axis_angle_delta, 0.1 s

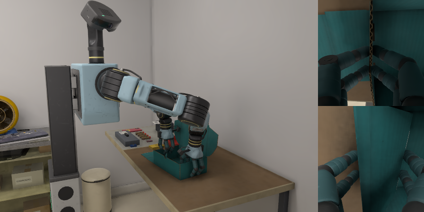R 455 -101 24, -2 14 -99, -14 98 14, 64, tips 18 -25 131, 19 55 130, -19 55 131, -19 -27 131. L 432 118 48, 6 0 -100, 8 -100 1, 0, tips 18 6 129, 19 -7 124, -19 -8 127, -19 6 127. Base. Camera -161 -1110 541, 40 90 -17, 91 -41 -1

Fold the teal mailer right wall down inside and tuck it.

right position: 0.1 -0.2 -0.2; rotation: -0.84 -0.46 0.28 0.2; gripper: 6.1; thumb: 0.0 0.0 0.0; index: 0.0 -0.3 0.0; middle: 0.0 -0.1 0.0; ring: 0.0 0.6 0.0
left position: -0.1 0.0 -0.3; rotation: -0.07 0.99 0.11 0.7; thumb: 0.0 -1.1 -0.6; index: 0.0 1.5 -0.9; middle: 0.0 1.5 -0.9; ring: 0.0 -1.3 -0.7
base: 0.0 0.0 0.0
